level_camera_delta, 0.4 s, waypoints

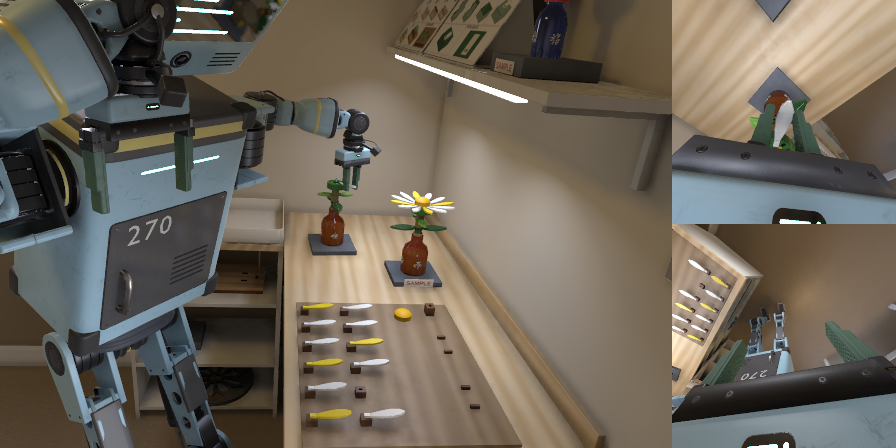R -221 213 613, 0 100 0, -56 0 -83, 110. L 83 493 1603, 1 100 -1, -77 0 -63, 26. Base. Camera 733, 3 36 93, 100 -7 0

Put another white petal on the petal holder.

R500500500 L501476492500499500500
